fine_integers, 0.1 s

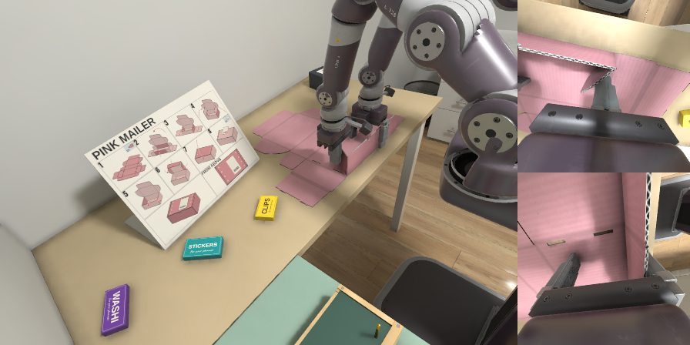R 419 -73 16, -2 0 -100, -100 -1 2, 93. L 418 104 43, 0 -8 -100, -2 100 -8, 0. Base. Camera 12 692 605, 62 -46 -64, -68 -72 -15
41866,-7309,1560,22182,-22028,-208,9286,41833,10395,4294,370,-31387,1272,0,0,0,0

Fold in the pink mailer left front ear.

41729,-7288,431,21884,-21791,-711,9400,43201,13561,4761,369,-31420,92,4,9,-13,2
